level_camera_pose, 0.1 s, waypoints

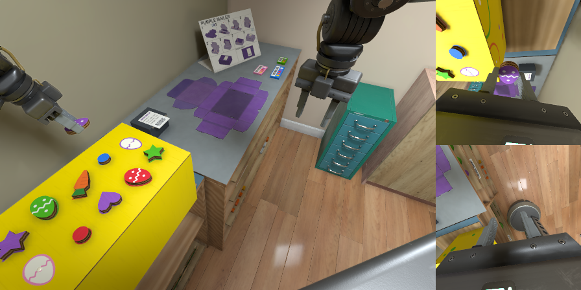R 226 326 401, 0 100 0, 81 0 -59, 50. L -378 370 424, 27 93 26, -69 -1 72, 40. Base. Head -18 47. Camera 675, 0 73 68, 100 0 0
R557581350500600500581500441050 L406592356527593526431499572040 B500500500 E500500

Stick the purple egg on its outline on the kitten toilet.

L428590353537593498506500600035
